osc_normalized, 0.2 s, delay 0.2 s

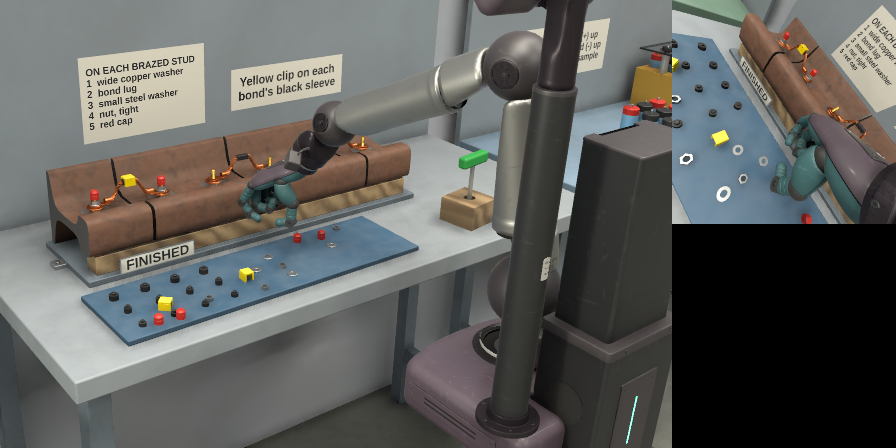R 497 184 871, 0 0 -100, 88 48 0, 16, tips 17 25 106, 17 69 107, 6 43 74, -10 40 66, -22 39 59. Base. Camera -711 1003 1539, 71 -57 -41, -61 -79 4

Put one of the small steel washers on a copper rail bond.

[-0.002, 0.001, -0.003, 0.000, 0.000, 0.000, 0.67, 0.000, 0.000, 0.000, 0.000, 0.000, 0.000, 0.000, 0.000, 0.000, 0.000, 0.000, 0.000, 0.000, 0.000, 0.000, 0.000, 0.000, 0.000]
